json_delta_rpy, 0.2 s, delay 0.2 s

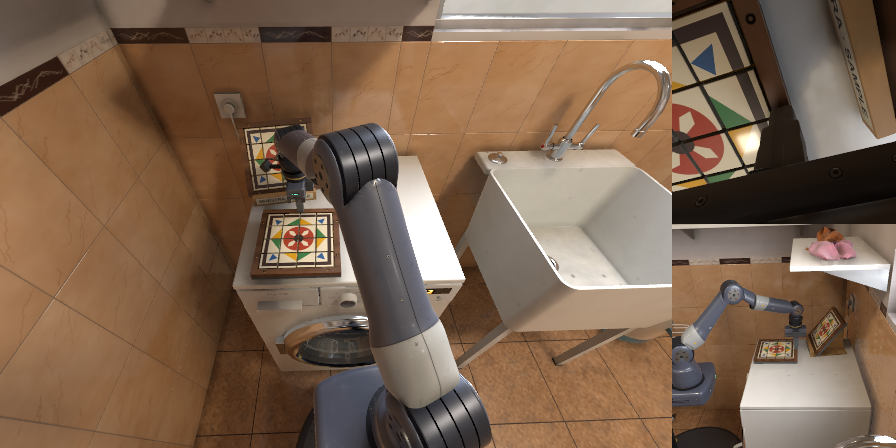R 610 186 39, 0 0 -100, 100 -8 0, 0. Base. Camera 19 145 621, 66 -7 -75, -11 -99 0

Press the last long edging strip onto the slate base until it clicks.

{"arm": {"position": {"x": -4.0, "y": -1.6, "z": 16.5}, "rotation": {"roll": -0.1, "pitch": 0.2, "yaw": 0.0}, "grip": 0.36}}
